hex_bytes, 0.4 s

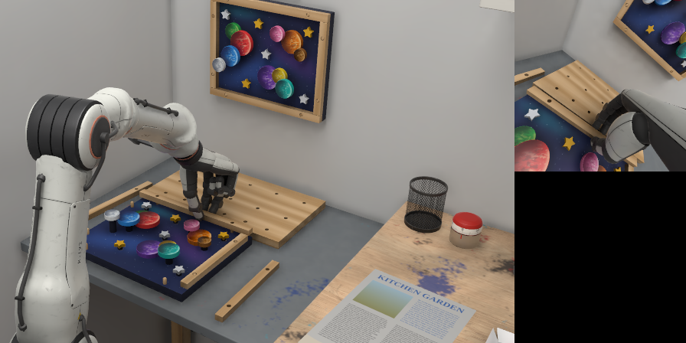R -97 833 1417, 2 100 -2, 53 1 85, 13, tips 22 51 176, 33 85 177, 9 85 178, -14 60 80, -31 60 73. Base. Camera 886, 2 46 89, 100 -3 0

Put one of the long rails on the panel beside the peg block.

8067FF85C800800800FFF800800800800800800800800800800800800800800800800800800
